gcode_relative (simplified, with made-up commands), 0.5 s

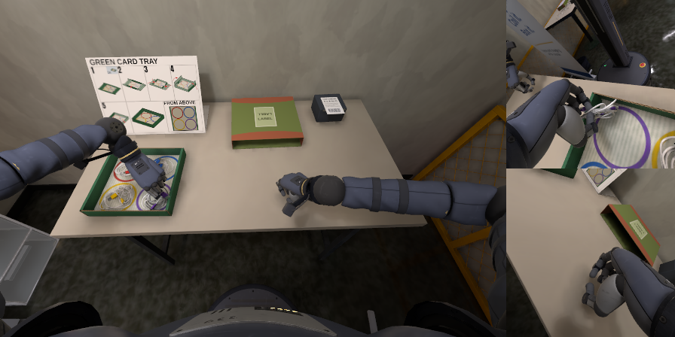R 447 -111 839, 0 0 -100, 85 52 0, 3, tips 17 34 107, 18 60 108, 6 43 74, -10 40 66, -21 39 60. L 448 314 871, -1 -1 -100, 67 74 -1, 0, tips 17 -38 106, 19 -53 108, 6 -45 63, -11 -43 56, -22 -42 51. Base. Head 0 54. Camera 123 0 1460, 58 0 -81, 0 -100 0

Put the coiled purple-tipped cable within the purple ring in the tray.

T1 G91 G1 X0.0 Y0.0 Z0.0 A0.0 B0.0 C0.0 S2.8
T2 G91 G1 X20.4 Y22.7 Z-24.0 A0.0 B0.0 C0.0 S0.1
